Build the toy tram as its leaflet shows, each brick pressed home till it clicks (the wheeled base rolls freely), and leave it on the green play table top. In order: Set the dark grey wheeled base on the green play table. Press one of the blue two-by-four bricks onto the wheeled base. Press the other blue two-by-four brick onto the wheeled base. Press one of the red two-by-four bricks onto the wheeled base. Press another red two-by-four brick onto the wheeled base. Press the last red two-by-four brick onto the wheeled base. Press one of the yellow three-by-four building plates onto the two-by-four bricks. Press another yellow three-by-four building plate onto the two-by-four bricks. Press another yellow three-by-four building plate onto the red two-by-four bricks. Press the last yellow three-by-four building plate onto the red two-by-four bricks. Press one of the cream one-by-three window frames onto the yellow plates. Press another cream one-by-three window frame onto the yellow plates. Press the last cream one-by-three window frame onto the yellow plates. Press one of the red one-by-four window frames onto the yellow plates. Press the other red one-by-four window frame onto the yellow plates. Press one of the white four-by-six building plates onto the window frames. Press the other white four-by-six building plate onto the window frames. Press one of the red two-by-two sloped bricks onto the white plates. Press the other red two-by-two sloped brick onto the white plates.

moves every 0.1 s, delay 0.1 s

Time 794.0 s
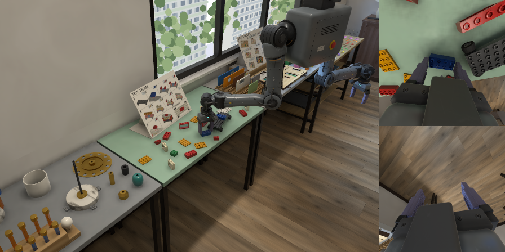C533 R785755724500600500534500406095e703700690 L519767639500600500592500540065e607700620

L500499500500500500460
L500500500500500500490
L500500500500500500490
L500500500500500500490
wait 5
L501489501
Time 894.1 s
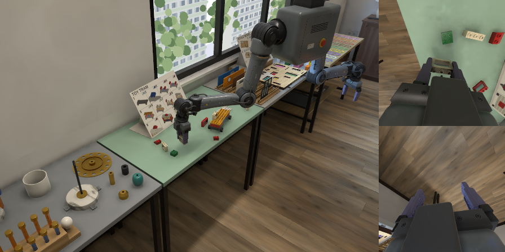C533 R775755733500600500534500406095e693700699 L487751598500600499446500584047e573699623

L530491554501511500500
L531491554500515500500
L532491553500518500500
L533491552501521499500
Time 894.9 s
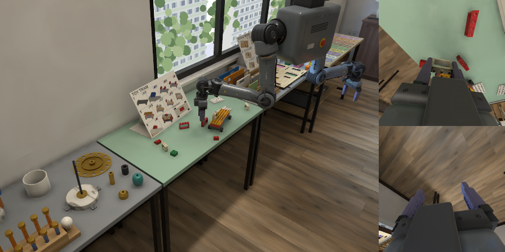C533 R774755733500600500534500406095e693700699 L514743645499600499492501600047e600699619

L537495550501523499500
L537497549501521500500
L537500546500519500500
L534503541500515499500
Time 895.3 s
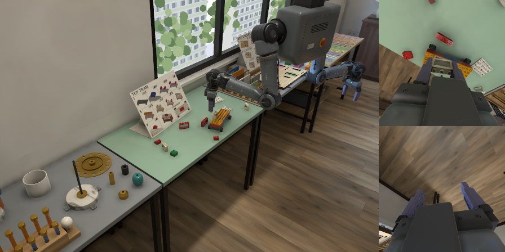C533 R775755733500600500534500406095e693700699 L530741667500600500526501597047e602697613

L525506530501510499500
L515511519501506500500
L508520509
L502523503500501500500
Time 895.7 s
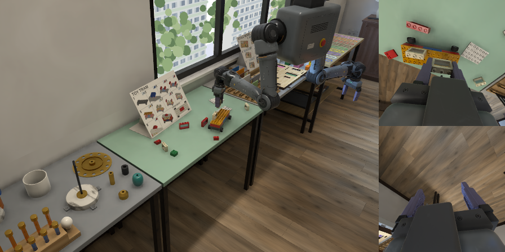C533 R775755733500600500534500406095e693700699 L542743680500600500541500591047e599697611

L500517500
L500510500
L500506500
L500504500
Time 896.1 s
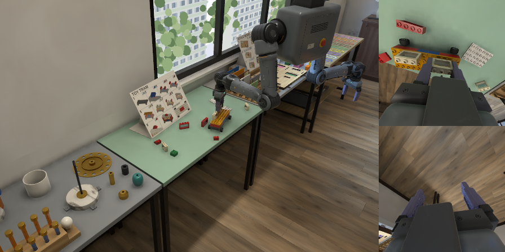C533 R775755733500600500534500406095e693700699 L542751681500600500542500591047e600697612

L499502500
hold
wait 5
L500501499
L500502499500499500500
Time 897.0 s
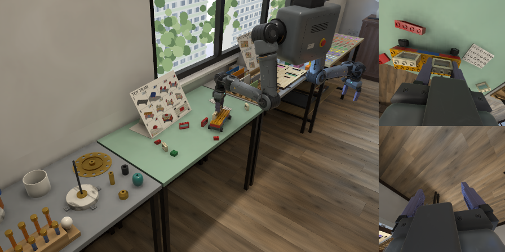C533 R775755733500600500534500406095e693700699 L542752681500600500542500591047e600697612

L501502499
L501502500
L500502500
L500503500
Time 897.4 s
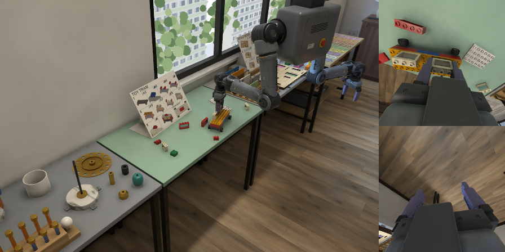C533 R775755733500600500534500406095e693700699 L542753681500600500541500591047e600697612

L500504499
L501504499
L502506498
L502508497
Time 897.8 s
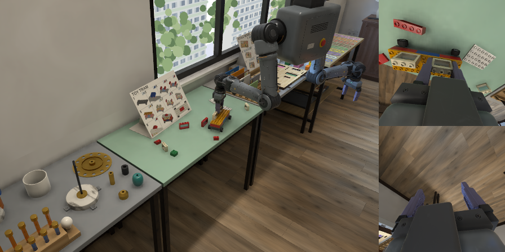C533 R774755733500600500534500406095e693700699 L542754681500600500541500591047e601697612

L502506497499500499500
L503505498
hold
hold
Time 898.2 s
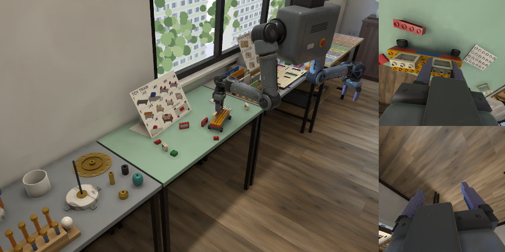C533 R774756733500600500534500406095e693700699 L542754681500600500541500591047e601697612

L502503499
L501500500500500500510
hold
L500500500
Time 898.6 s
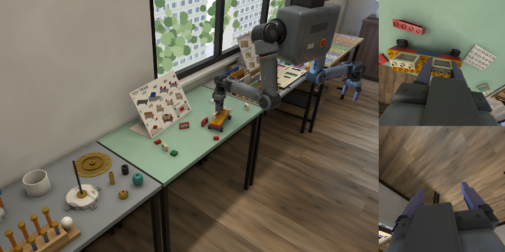C533 R774755733500600500534500406095e693700699 L542754681500600500541500591047e601697612

hold
hold
hold
L500498500
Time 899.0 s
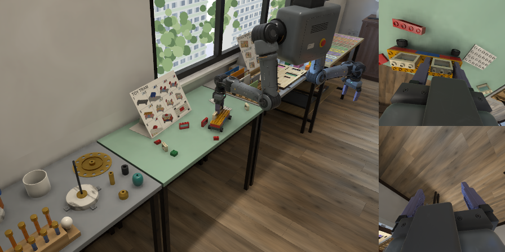C533 R775755733500600500534500406095e693700699 L542754681500600500541500591057e601697612

L500487500
L501476501500500500510
L508474506500498500500
L517478512500495500500
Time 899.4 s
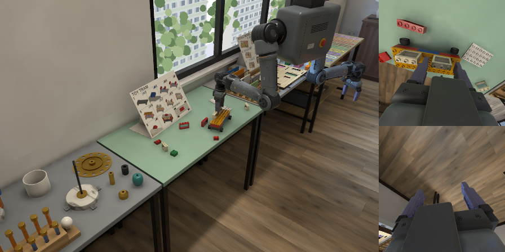C533 R775755733500600500534500406095e693700699 L543749681500600500541500591067e600697611

L532491522500490500500
L544504530500485500500
L550512534500481499500
L552516535500479499500
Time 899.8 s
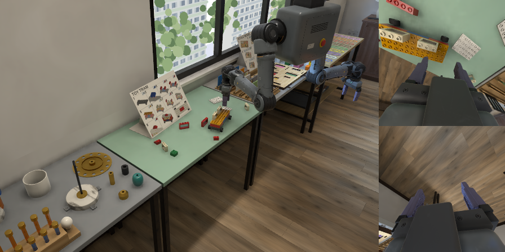C533 R775755733500600500534500406095e693700699 L556744690499600500527500596067e592697608

L552517536500479500500
L551517536501479500500
L549517534501481500500
L546515532501484499500
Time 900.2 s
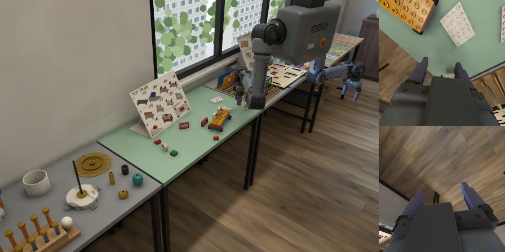C533 R774755733500600500534500406095e693700699 L578752705499600499496501600067e583699616

L534511524501489499500
L521507515501494500500
L510504507500497500500
L504501503
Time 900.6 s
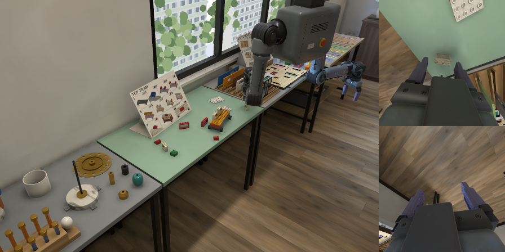C533 R775755733500600500534500406095e693700699 L593757716499600500478500598067e583700627

hold
hold
hold
hold
L499508500
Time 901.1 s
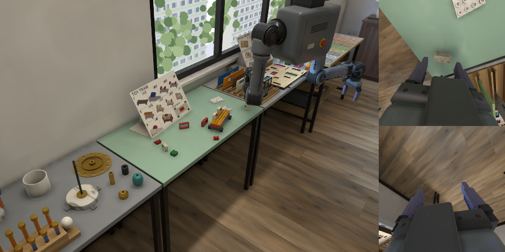C533 R774755733500600500534500406095e693700699 L594757717500600500477500597067e584700628

L499517500
L499521500
L499522500500500500479
L499518500
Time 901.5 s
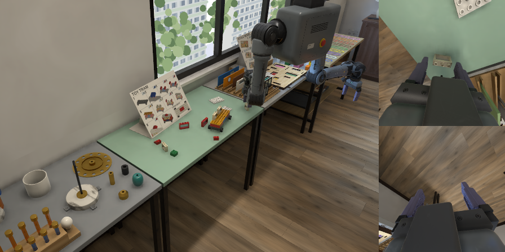C533 R775755733500600500534500406095e693700699 L594763717500600500477500597067e587700628

L500511500
hold
L500501500
L500500500500500500460
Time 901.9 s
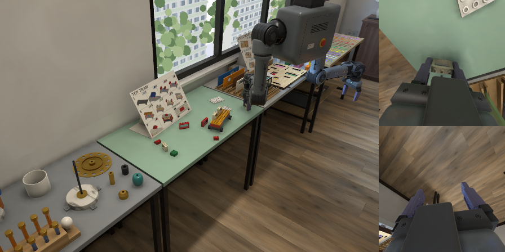C533 R775755733500600500534500406095e693700699 L594769717500600500477500597047e589700629

L500500500500500500490
L500500500500500500490
L500500500500500500490
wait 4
L498489498
L494478494500502500500
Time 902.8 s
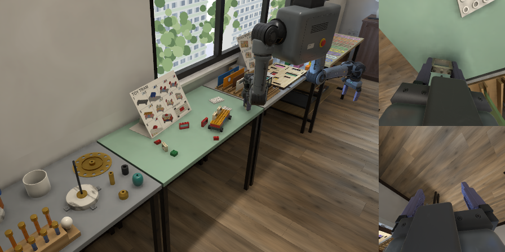C533 R775755733500600500534500406095e693700699 L594769717500600500477500597047e589700629

L482473483500507500500
L469473470500512500500
L462477462500517500500
L459482459499520500500
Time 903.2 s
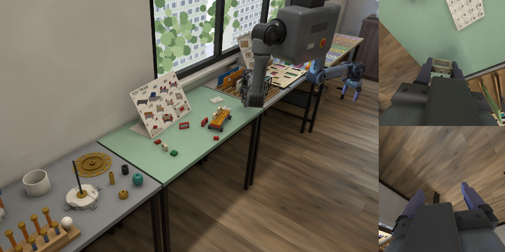C533 R775755733500600500534500406095e693700699 L586757710500600501487499599047e584700620

L458485458499522500500
L457486458500523500500
L457488458500522500500e535491479
L460490461500519500500e536493490
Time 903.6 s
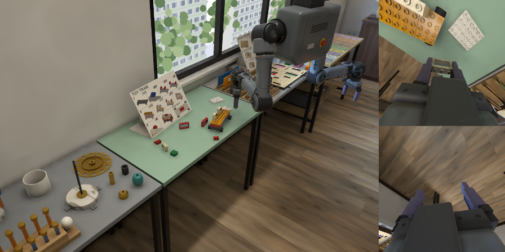C533 R774755733500600500534500406095e693700699 L568750691501600501520499598047e592696604

L469498470500514501500e527495498
L479506480499508501500
L489509490499504501500
L496509497
